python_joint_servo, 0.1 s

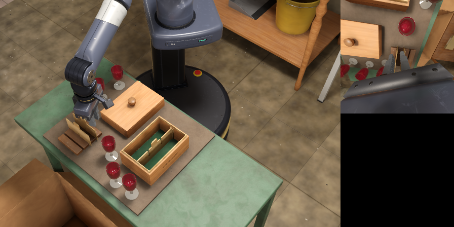R joints 37 57 53 0 71 80, 536 -355 139, -1 1 -100, 89 -45 -1, 18. Torso joints 503. Base. Camera 1408 -242 1260, -60 9 -79, 18 98 -2
arm.servo_j([0.644, 0.990, 0.919, 0.005, 1.242, 1.396])
arm.gripper.move(0.018)
torso.move(0.503)
base.move(0.000, 0.000, 0.000)

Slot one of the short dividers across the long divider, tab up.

arm.servo_j([0.691, 1.003, 0.896, 0.000, 1.245, 1.498])
